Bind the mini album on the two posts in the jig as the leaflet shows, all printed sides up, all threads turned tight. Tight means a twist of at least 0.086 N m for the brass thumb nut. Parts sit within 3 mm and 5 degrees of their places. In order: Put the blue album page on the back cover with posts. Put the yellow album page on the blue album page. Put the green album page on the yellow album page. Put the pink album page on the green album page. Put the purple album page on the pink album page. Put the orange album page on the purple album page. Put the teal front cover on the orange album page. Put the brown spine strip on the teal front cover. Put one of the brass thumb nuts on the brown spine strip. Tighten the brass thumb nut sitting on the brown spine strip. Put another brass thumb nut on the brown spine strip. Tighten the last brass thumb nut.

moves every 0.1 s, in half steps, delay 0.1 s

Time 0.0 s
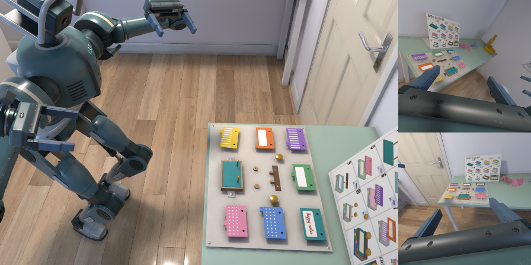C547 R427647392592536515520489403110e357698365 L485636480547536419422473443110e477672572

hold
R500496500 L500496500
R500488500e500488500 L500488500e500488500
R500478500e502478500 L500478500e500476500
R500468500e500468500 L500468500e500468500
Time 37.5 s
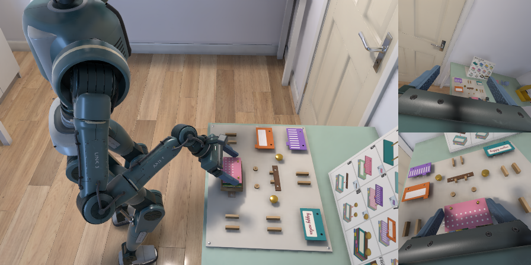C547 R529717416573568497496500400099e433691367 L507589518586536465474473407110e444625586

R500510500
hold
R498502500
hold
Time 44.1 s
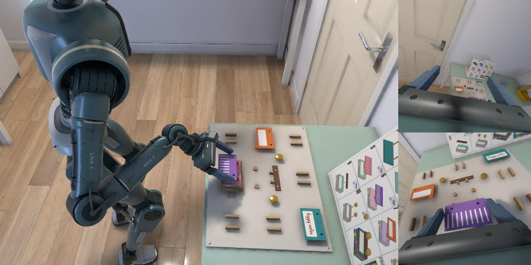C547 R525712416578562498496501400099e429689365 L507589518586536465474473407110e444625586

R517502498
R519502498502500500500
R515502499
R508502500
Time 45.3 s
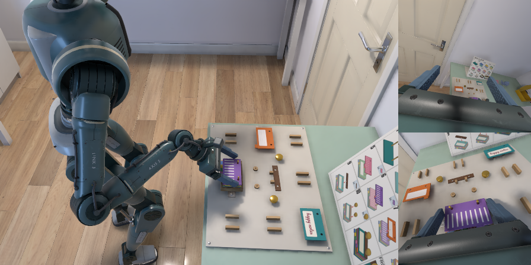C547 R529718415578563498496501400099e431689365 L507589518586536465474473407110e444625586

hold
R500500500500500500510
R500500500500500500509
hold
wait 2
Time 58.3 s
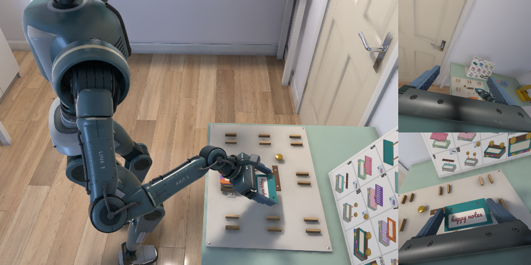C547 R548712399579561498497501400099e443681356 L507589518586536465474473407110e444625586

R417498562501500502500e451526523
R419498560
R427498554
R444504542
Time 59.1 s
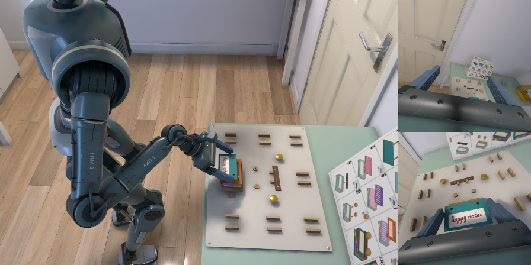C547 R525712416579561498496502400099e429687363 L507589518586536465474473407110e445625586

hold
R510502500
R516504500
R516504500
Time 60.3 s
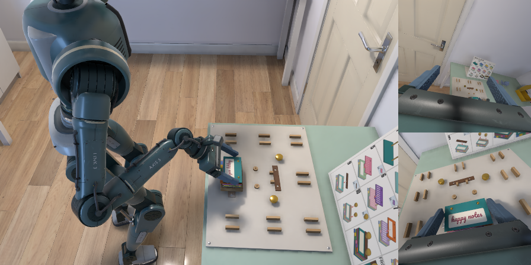C547 R529716416579561497496501400099e432689364 L507589518586536465474473407110e445625586

hold
R500502500
hold
hold
R500500500500500500510
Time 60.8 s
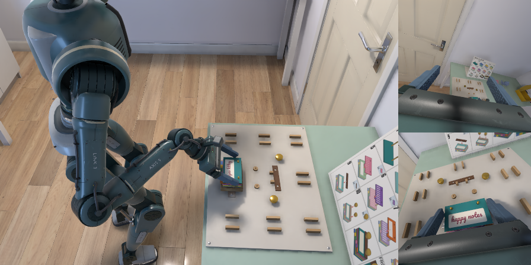C547 R529716416579561498496501400099e432689364 L507589518586536465474473407110e445625586

R500500500500500500509
hold
hold
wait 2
R515482499e514502501
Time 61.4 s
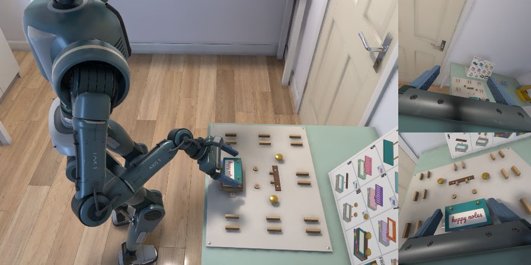C547 R529716416579561498496501400108e432689364 L507589518586536465474473407110e445625586

R533468500e534502502
R560482498500498502500e558506508
R583508498499498504500e570508515
R595518499499498504500e575508523
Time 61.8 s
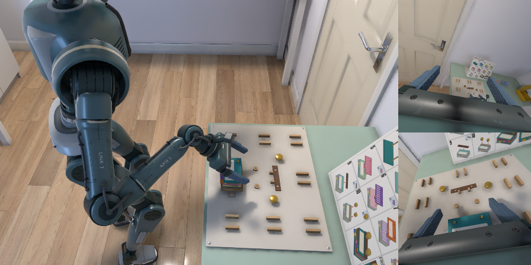C547 R542714415578562498496501400108e443690366 L507589518586536465474473407110e444625586

R593520498e570504524
R577518498500498502500e558502523
R558512500
R531506501
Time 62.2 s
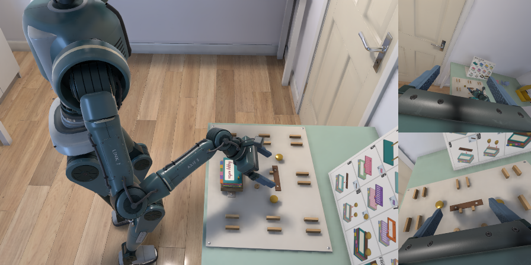C547 R559717415577564498497500400108e456691371 L507589518586536465474473407110e444625586

R508502500
hold
hold
R511518499
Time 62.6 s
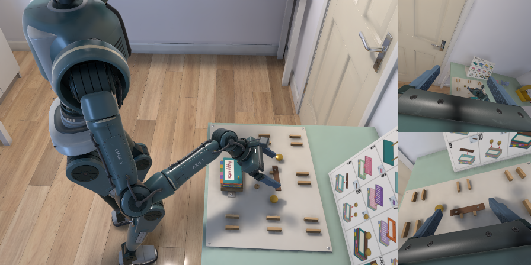C547 R560717415577564498498500400108e457691372 L507589518586536465474473407110e444625586

R519534498
R515536499
R506530499
R502518500
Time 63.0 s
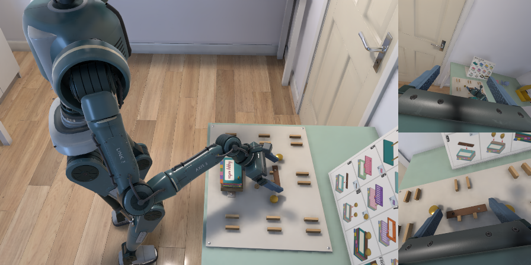C547 R564725414577564498498500400108e458692374 L507589518586536465474473407110e444625586

R500508500
hold
hold
R500502500501500502488
hold
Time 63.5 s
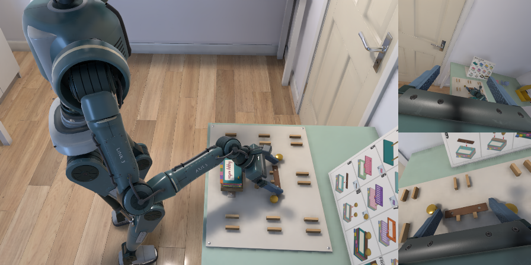C547 R564725414577563498498500400108e458692374 L507589518586536465474473407110e444625586

hold
hold
hold
R500502502500500500496
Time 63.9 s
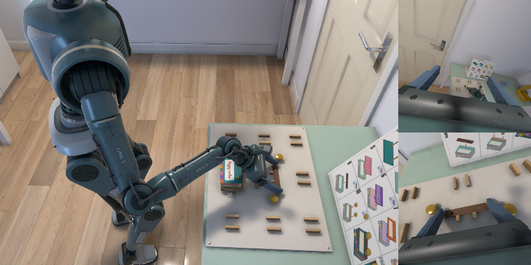C547 R564725414577564498498500400099e458692374 L507589518586536465474473407110e444625586

hold
hold
R500476500
R492452500e501492488
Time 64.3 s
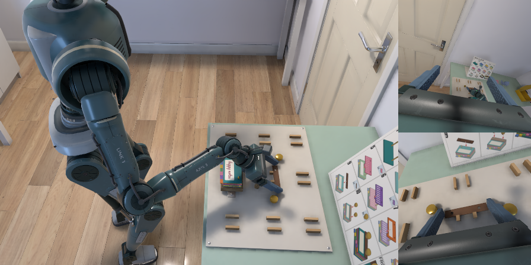C547 R563725414577564498497500400099e458692374 L507589518586536465474473407110e444625586

R463444501e481494479
R430452501e458494471
R409464500e440494469
R401478502500502498500
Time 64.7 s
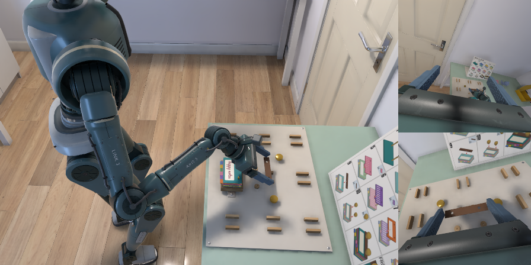C547 R550713415577564498498500400099e450690368 L507589518586536465474473407110e444625586

R403484503
R411486501
R434498500500502500500
R457508500
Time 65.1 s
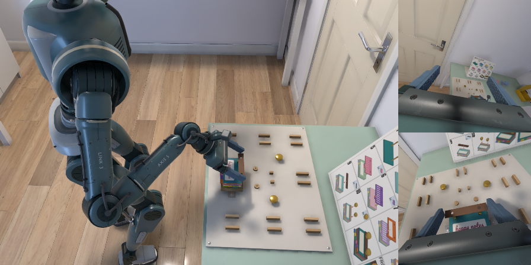C547 R530711415577563498496501400099e436688363 L507589518586536465474473407110e444625586

R479508501e476502504
R494504501
hold
hold
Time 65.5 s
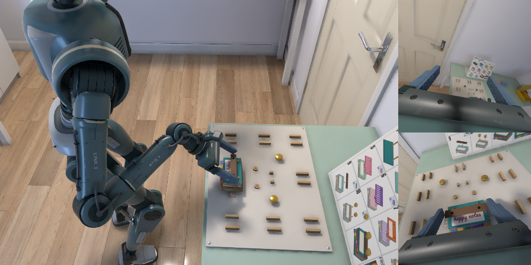C547 R528712415577564497496501400099e433688363 L507589518586536465474473407110e444625586

R508502500500500502500
R516502500499500504500
R518504500
R515504499
R508502500
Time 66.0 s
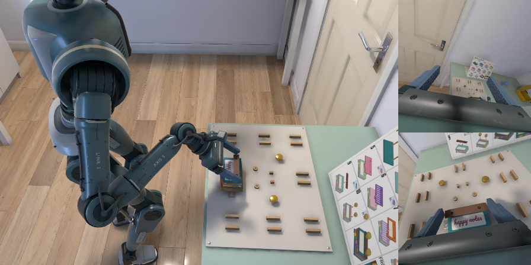C547 R531713415576565497496500400099e437688364 L507589518586536465474473407110e444625586

R504504499
R500510500
R500512500
R500510500
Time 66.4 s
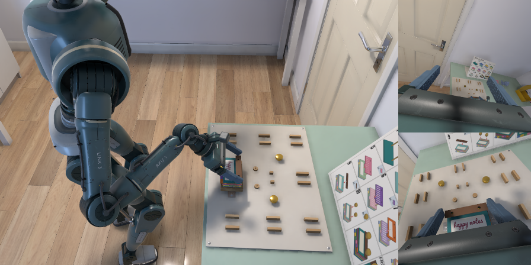C547 R532714415576565497496500400099e437689364 L507589518586536465474473407110e444625586

R500508500
hold
R500504500
hold
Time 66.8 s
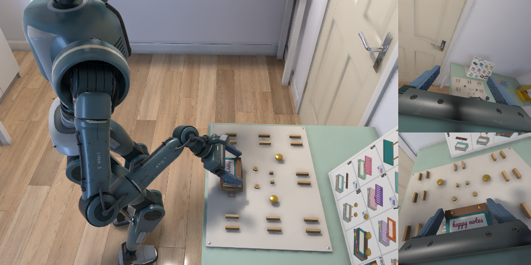C547 R532715415576565497496500400099e436689364 L507589518586536465474473407110e444625586

hold
hold
R500500500500500500510
R500500500500500500509
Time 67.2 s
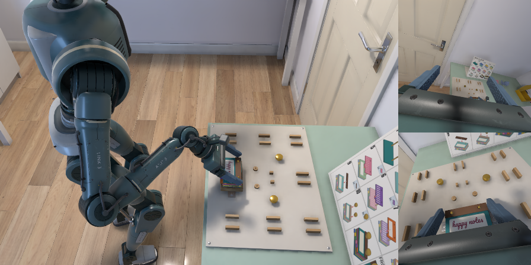C547 R532716415576565497496500400104e436689364 L507589518586536465474473407110e444625586

hold
hold
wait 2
R506484493502502507500
R515470487503504513500
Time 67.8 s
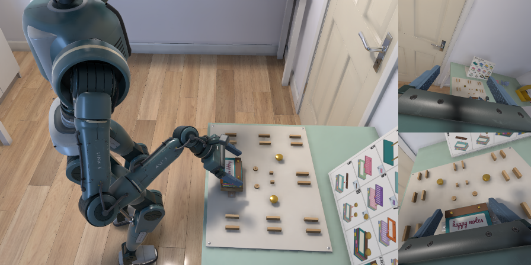C547 R532716415575566497496500400108e438688364 L507589518586536465474473407110e444625586

R523480481505508522500
R529498474505512528500e553502509
R534506471507512531500e556502514
R531510473507512531460e556498514
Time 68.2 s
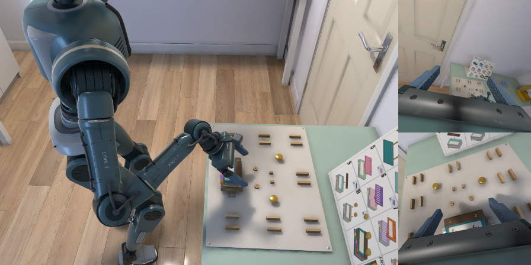C547 R537712410562578495488503401108e450688365 L507589518586536465474473407110e444625586

R531510473507512531460e558496514
R531508473506512532460e560494517
R531508473506512532460
R531508473509512531460
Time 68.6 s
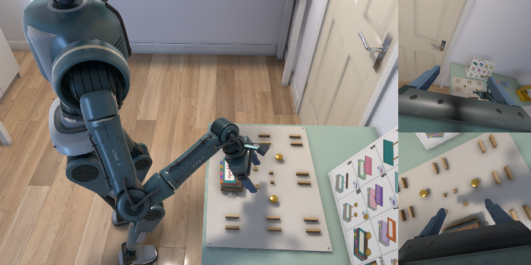C547 R545714404541591494478504402082e463687368 L507589518586536465474473407110e444625586

R531508475509512531462
R529508474507510531500
R529508476505510530500
R529506476505512530500
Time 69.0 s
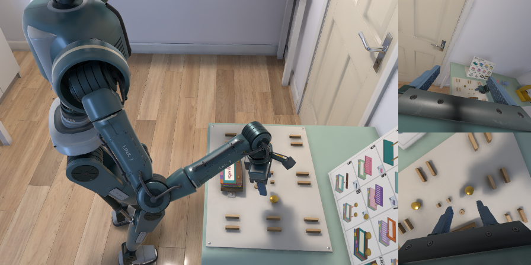C547 R551716397518598497469503405046e476682373 L507589518586536465474473407110e444625586

R523504481506510524500
R518504484504506517500
R510502492501504511500
hold
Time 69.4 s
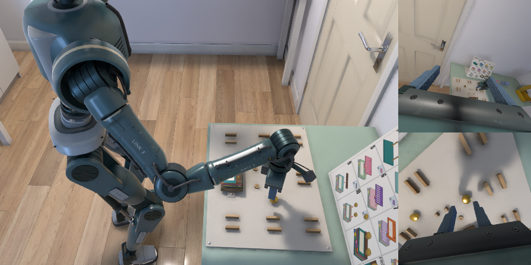C547 R556717393500600500462500407040e485678377 L507589518586536465474473407110e444625586

hold
hold
R501508496500490498500
R501514494500478498500e498490481
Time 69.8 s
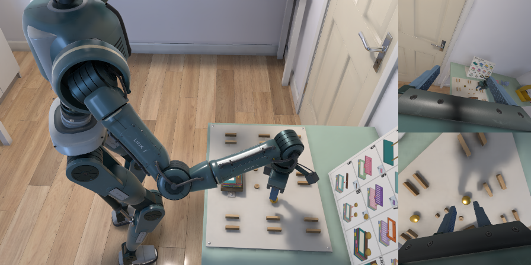C547 R557717393500600500463500407040e484678376 L507589518586536465474473407110e444625586

R499520494500472500500e499486479
R499522494500472500500e498488481
R499526496500478500500e498490483
R500528498500486500500e498496493
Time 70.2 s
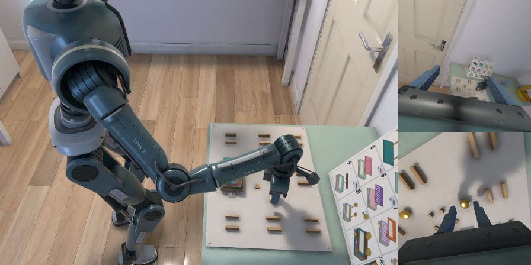C547 R556722392500600500482500402040e484675372 L507589518586536465474473407110e444625586

R500520500e499500498
Re498500500
hold
R500500500500500500478
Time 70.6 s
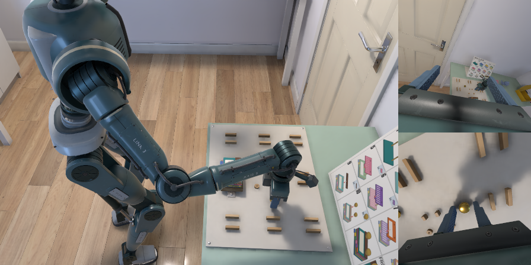C547 R556725392500600500486500401040e484675372 L507589518586536465474473407110e444625586

hold
hold
hold
hold
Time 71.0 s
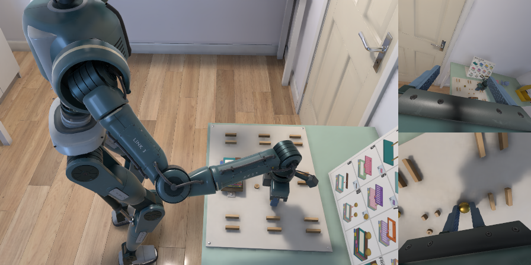C547 R556725392500600500486500401024e484675372 L507589518586536465474473407110e444625586

hold
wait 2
R500478500500492498500
R495454505500482498500e501480478
R471446516500474500500e495464455
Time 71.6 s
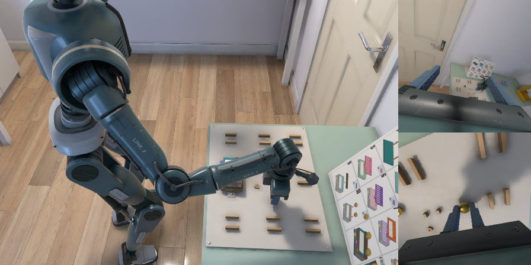C547 R556721392501600500493500400023e484673370 L507589518586536465474473407110e444625586

R446450528500466500500e483460444
R427460538500464500500e475460442
R419468544500464500500e475468453
R422476542501464502500
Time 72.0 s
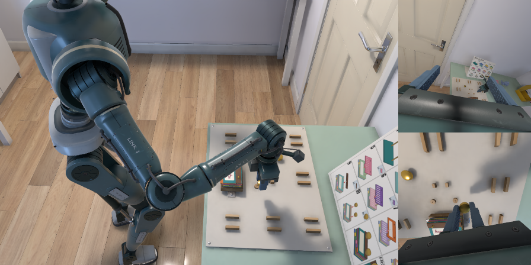C547 R541712400501600499520499402023e479665358 L507589518586536465474473407110e444625586

R431480537501464502500
R448484528502470500500
R464490520500480500500
R481496510500490502500
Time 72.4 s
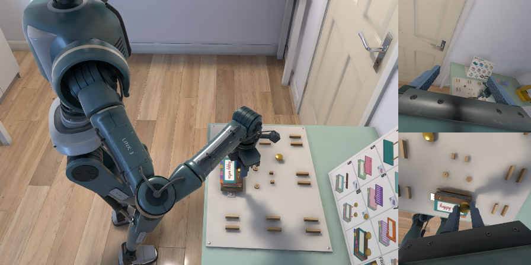C547 R529708406501600500541500409023e476663354 L507589518586536465474473407110e444625586

hold
hold
R505510497
R508522494
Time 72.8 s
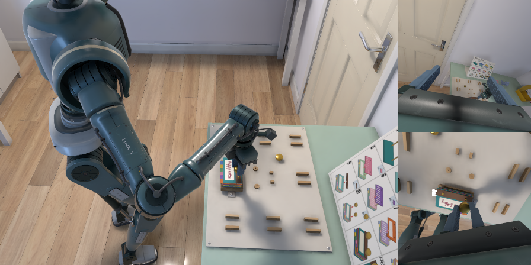C547 R529709406500600500542500409023e476663354 L507589518586536465474473407110e444625586

R505526495
R502522499
R500516500
R500514500
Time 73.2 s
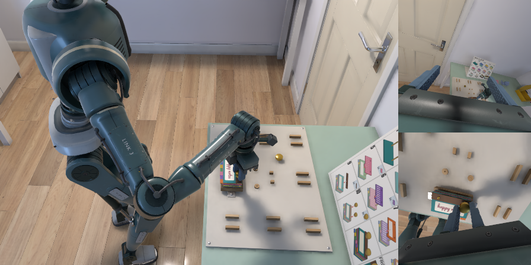C547 R530714406500600500542500409023e475664354 L507589518586536465474473407110e444625586

R500512500
R500510500
hold
hold
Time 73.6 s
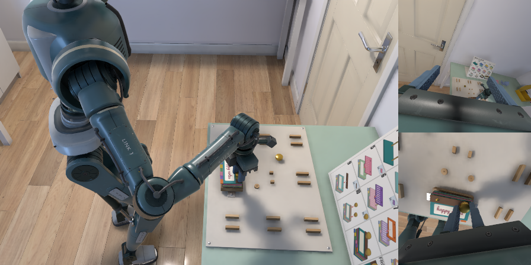C547 R530715406500600500542500409023e475665355 L507589518586536465474473407110e444625586

hold
R500504500500544500500
R500504500500590500500
R500504500501606502500
R500504500501606502500e488532516
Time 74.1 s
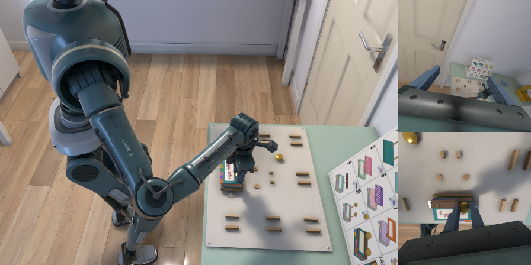C547 R530715406500600500500500400023e474667356 L507589518586536465474473407110e444625586

R500504498500608502500
R499504498500608502500
R500504498500606502500e494512507
R500504498500606502500
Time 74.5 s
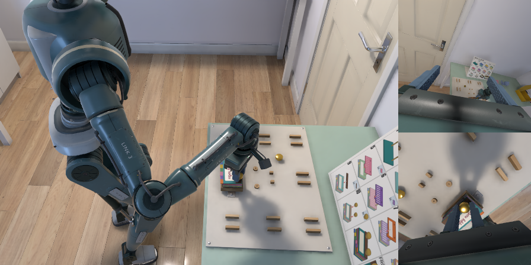C547 R530715406500600500427500431023e472673359 L507589518586536465474473407110e444625586

R500504498500608502500e498504501
R499504498500608502500e499500498
R499504496500606502500e499498498
R499504496498608501500e499498498
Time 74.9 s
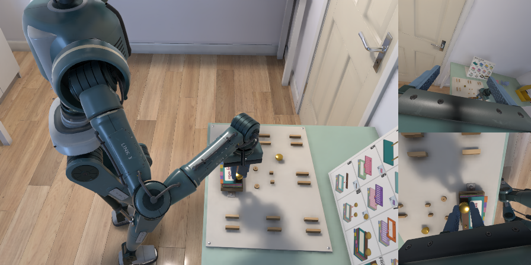C547 R530715406500600501400500505023e472673359 L507589518586536465474473407110e444625586

R499504496498608501500e498502500
R499504496500608502500e498502500
R499504496500608502500e498504501
R499504496500608502500e500498500
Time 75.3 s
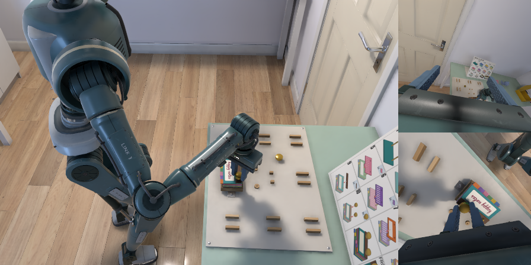C547 R530715406501600501435500576023e472674360 L507589518586536465474473407110e444625586

R499504496499606504500e498500500
R497504495499606504500e500500500
R497504495500608502500e499496496
R497504497500606502500e498500500
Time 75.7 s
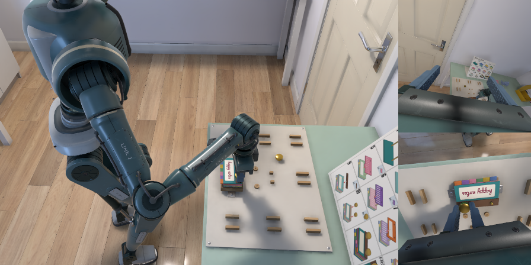C547 R530715406501600501510499599023e472673359 L507589518586536465474473407110e444625586

R497504497499606504500e500504502
R497504497499608504500e499506504
R497504497499608504500e500498500
R497504497500606502500e498500500
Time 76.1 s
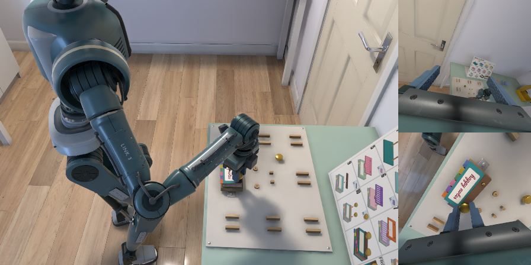C547 R530715406500600500579499561023e472674360 L507589518586536465474473407110e444625586

R497504497500606502500e498500500
R497504497499608504500
R497504497499608504500
R497504497500600502500
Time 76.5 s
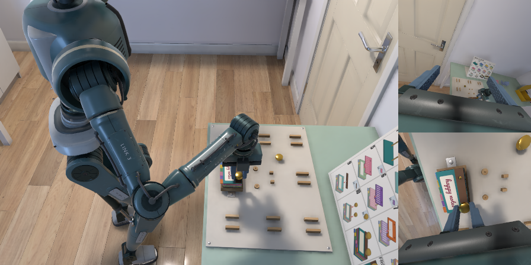C547 R530715406501600500599500485023e470677362 L507589518586536465474473407110e444625586

R497506497500562502500e495516513
R499506498500524502500
hold
hold
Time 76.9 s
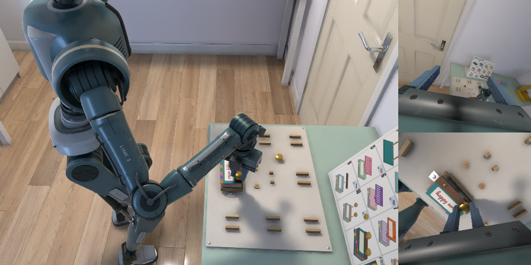C547 R530715406501600500586499449023e470679364 L507589518586536465474473407110e444625586

R499504496500500502510
R499504496500500502508
hold
hold
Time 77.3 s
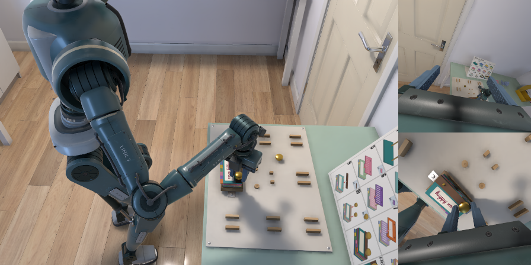C547 R530716405500600500586500449031e469679363 L507589518586536465474473407110e445625586

R500500502500492500500
R500500502500456500500
R500498500500418500500
R502498500500402498500
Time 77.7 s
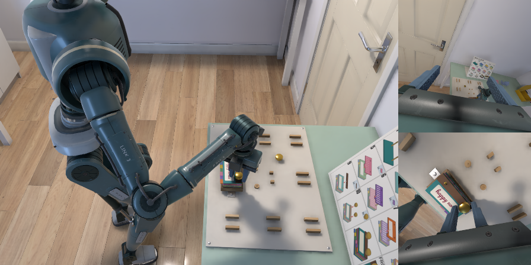C547 R529716406500600500596500471031e471676361 L507589518586536465474473407110e444625586

R500500500500398498500
R500500500500398498500
R502498500500398498500
R500498500500398500500
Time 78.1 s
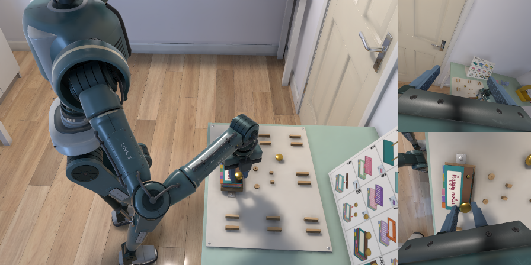C547 R530716405500600500588500547031e473670357 L507589518586536465474473407110e444625586

R500498502500398500500
R500500502500398498500
R500500500500398498500
R500500500500398500500
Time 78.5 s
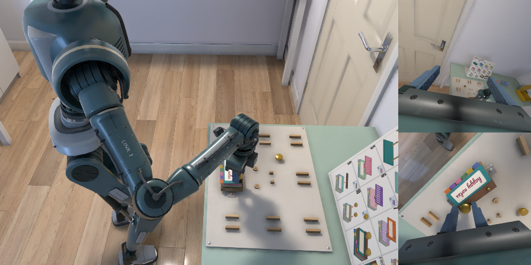C547 R529716406500600500529500596031e474665354 L507589518586536465474473407110e444625586

R502498500500398500500
R502498500500398498500
R500500500500400498500
R500500500500398498500
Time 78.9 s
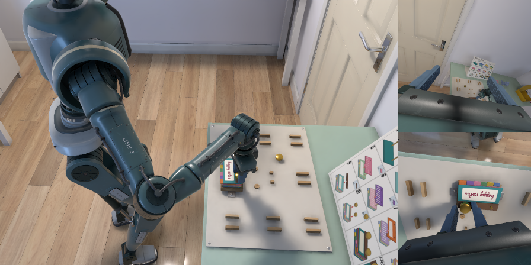C547 R530715406500600500453500588031e476661353 L507589518586536465474473407110e444625586

R500500500500398500500
R500500502500396500500
R500498500500396498500
R500498500500398498500
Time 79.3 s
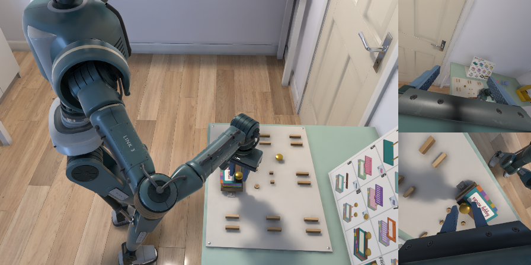C547 R530715406500600500404500529031e477658352 L507589518586536465474473407110e444625586

R500500500500398498500
R502500500500398498500
R500500500500398498500
R500498500500398498500
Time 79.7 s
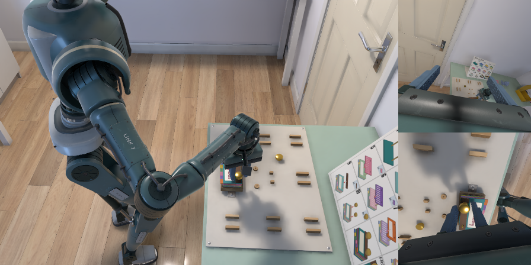C547 R530715406500600500412500453031e478655351 L507589518586536465474473407110e444625586

R500500500498404500500
R500500500500442500500
R500500500500480500500
R500500500
